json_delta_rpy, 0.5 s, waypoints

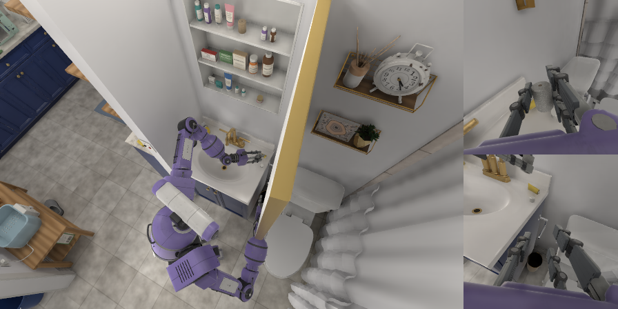R 539 77 924, 42 74 -53, 87 -50 -1, 42. L 602 363 993, 95 -5 -31, -3 -100 7, 35. Camera 291 -248 2448, 8 42 -90, 95 -30 -6

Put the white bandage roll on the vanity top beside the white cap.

{"right": {"position": {"x": -0.3, "y": 0.1, "z": 0.4}, "grip": 0.32}, "left": {"position": {"x": -14.7, "y": 20.6, "z": -65.0}, "rotation": {"roll": 4.0, "pitch": -7.4, "yaw": 10.6}, "grip": 0.25}}
